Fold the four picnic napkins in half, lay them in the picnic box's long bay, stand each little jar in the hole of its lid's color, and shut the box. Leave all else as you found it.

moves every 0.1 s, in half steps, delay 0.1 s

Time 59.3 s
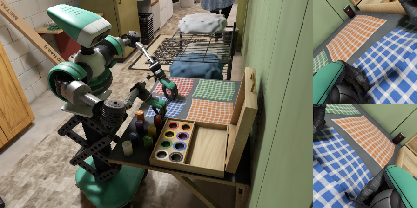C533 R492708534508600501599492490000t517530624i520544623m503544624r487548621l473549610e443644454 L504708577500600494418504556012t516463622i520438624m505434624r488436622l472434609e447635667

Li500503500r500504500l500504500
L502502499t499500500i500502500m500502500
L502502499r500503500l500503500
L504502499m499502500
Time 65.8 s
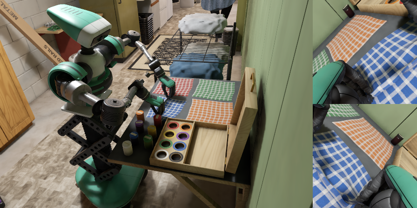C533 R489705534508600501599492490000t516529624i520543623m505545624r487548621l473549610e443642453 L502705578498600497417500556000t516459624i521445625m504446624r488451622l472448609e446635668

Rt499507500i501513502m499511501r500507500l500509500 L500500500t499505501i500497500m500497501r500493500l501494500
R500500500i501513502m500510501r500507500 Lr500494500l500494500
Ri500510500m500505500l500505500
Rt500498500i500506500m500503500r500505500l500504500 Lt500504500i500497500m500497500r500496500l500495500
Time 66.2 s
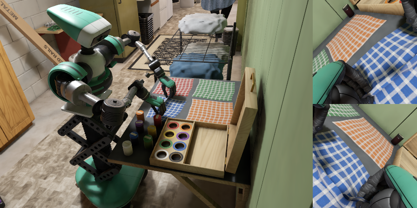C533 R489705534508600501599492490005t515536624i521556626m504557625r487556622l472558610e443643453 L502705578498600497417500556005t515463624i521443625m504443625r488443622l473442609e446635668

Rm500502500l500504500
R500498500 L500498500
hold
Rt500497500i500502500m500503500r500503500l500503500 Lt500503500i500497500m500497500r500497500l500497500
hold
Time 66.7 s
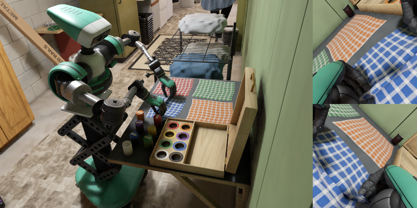C533 R489704534508600501599492490011t515534624i521560625m504560625r487560622l472563610e443643453 L502705578498600497417500556011t515466624i521440625m504440625r488440622l473437609e446635668

Ri500502500 Ll500498500
hold
Rt500497500i500503500m500503500r500503500l500503500 Lt500503500i500497500m500497500r500497500l500497500
hold
L500498500l500498500
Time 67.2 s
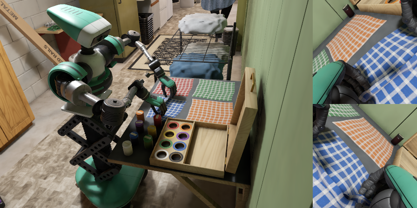C533 R489704534508600501599492490017t515531624i521563625m504563625r487563622l472566610e443643453 L502705578498600497417500556018t515470624i521437625m504437625r488437622l473434609e446635668

hold
R500498500t500497500i500503500m500503500r500503500l500503500 Lt500503500i500497500m500497500r500497500l500497500
hold
Ll500498500
hold
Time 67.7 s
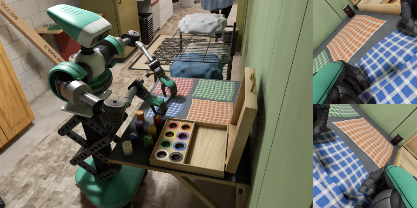C533 R489704534508600501599492490025t515527624i521567625m504567625r487568622l472570610e443642453 L502704578498600497417500556026t514474624i521433625m504433625r488432622l473430609e446635668

R500496500t500498500i500502500m500501500r501502500l500501500 L500498500t501502500i500499500m500498500r500498500l500499500
R500490500 L500492500
R500480500r500501500 L500482500i500499500m500499500r500499500
R502468499 L502472499l500499500
R502458499 L501466498
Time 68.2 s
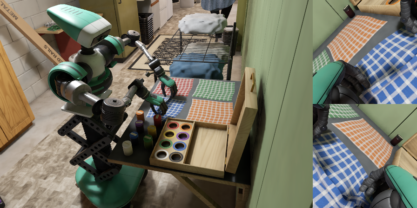C533 R489702534508600501599492490029t515525624i521569625m504569625r488570622l472571610e443642453 L503703578498600497417500556030t515476624i521431625m504431625r488430622l472429609e446634668

R504454499 L503464497
R502458499 L504466499
R502464499 L502470499
R502472499 L500478500
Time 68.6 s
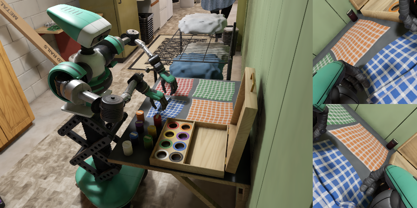C533 R490693534508600501599492490029t515525624i521569625m504569625r487570622l472571610e444637452 L503696578498600497417500556030t515476624i521431625m504431625r488430622l472428609e445633668

R502484499 L500488500
hold
hold
R510496497 L510496497
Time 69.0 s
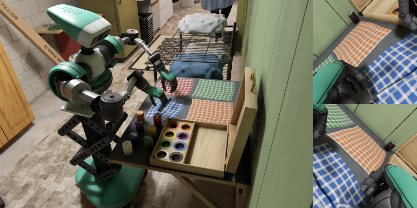C533 R490690534508600501599493490029t515525624i521569625m504569625r487570622l472571610e444635452 L503693578498600497417500556030t515476624i521431625m504431625r488430622l472428609e445632668

R521494494500498500500 L522492496
R540490488501496502500 L541486492498498499500
R560488483501494504500 L557482488497496497500e531508485
R574486476503494503500 L573480485499496496500
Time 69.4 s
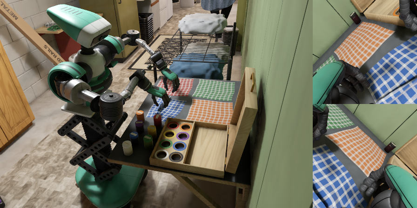C533 R494689533507600501599493491029t515525624i521569625m504569625r487570622l472571610e444635452 L508691577498600496417501556030t515476624i521431625m504431625r488430622l472428609e448633667

R584486474502494501500 L582480482499496496500
R588490472502496501500 L588486479497498497500
R588496474 L589492478499498496500
R588502474500498500500 L589500476
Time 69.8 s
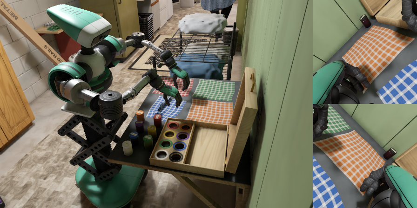C533 R511686528504600503600496495029t515525624i521569625m504569625r487570622l472571610e444633452 L525687573501600495416503554030t515476624i521431625m504431625r488430622l472428609e458636661

R588506474 L589502476
R588508472 L591504476e551512446
R588508472501500498500 L591504476e550508442
R588508474 L590504474e547508439
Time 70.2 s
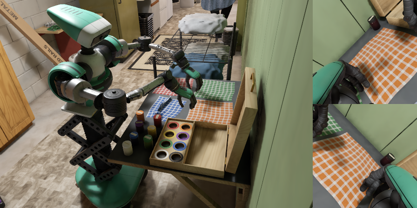C533 R530687522503600503600497496029t515525624i521569625m504569625r487570622l472571610e447633457 L544688568501600495416503554030t515476624i521431625m504431625r488430622l472428609e469640650

R586508475 L586506475
R579506477 L581506478
R567506480 L570504482
R548504486 L549502488
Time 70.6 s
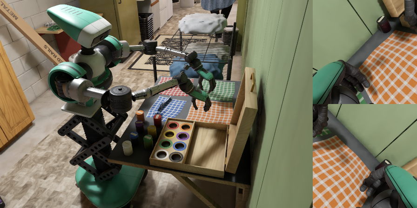C533 R548689517503600504600497497029t515525624i521569625m504569625r487570622l472571610e452635466 L562689563500600495416503554030t515476624i521431625m504431625r488430622l472428609e479642636

R531502491 L529500494
L514500498
hold
R500500500
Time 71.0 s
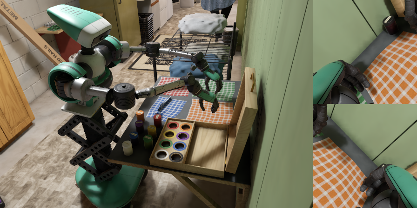C533 R555689515504600504600497497029t515525624i521569625m504569625r487570622l472571610e454636473 L569689561501600495416503554030t515476624i521431625m504431625r488430622l472428609e482643629

hold
hold
R499508502 L500508500
R500520500499500498500 L499518498
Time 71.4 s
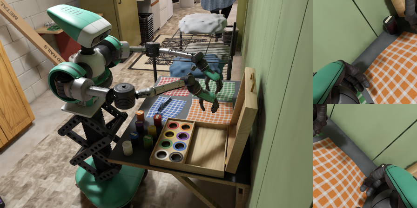C533 R555689515504600504600496496029t515525624i521569625m504569625r487570622l472571610e454636473 L569690561501600495416504554030t515476624i521431625m504431625r488430622l472428609e482643629

R500534500 L501534498499500498500
R501542498 L501544498
R501548498 L501550496
R501548498 L501546496
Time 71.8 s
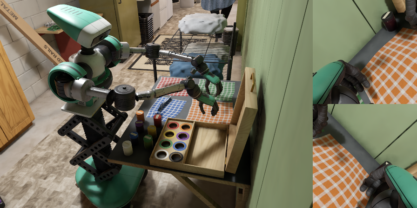C533 R556696515505600503600495496029t515525624i521569625m504569625r487570622l472571610e454639473 L570696560502600495416505553030t515476624i521431625m504431625r488430622l472428609e482646629

R499540498 L499540498
R499530498 L499530498
R500520500 L498520501e501500496
R498516501 L498514501
